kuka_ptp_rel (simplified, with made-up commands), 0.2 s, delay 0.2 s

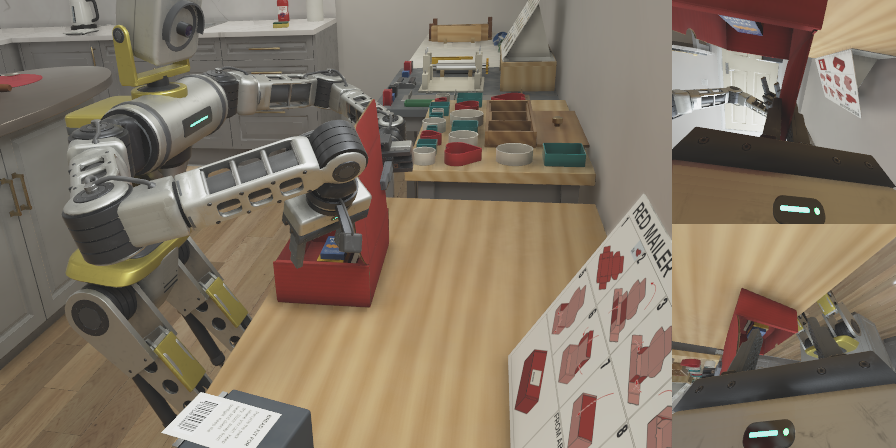R joints 88 59 -76 86 -60 104 -102, 419 -268 162, -29 43 -86, -70 -71 -11, 64. L joints 79 54 -92 103 -17 36 -94, 446 42 154, 5 -98 -20, 100 4 8, 9. Torso joints 326. Base. Camera 678 -1076 570, -25 88 -40, 97 25 -5

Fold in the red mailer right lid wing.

R: PTP_REL {A1 -5.16, A2 -2.88, A3 2.59, A4 -10.49, A5 10.23, A6 -3.21, A7 2.98}
R: GRIP(72.9)
L: GRIP(0.0)
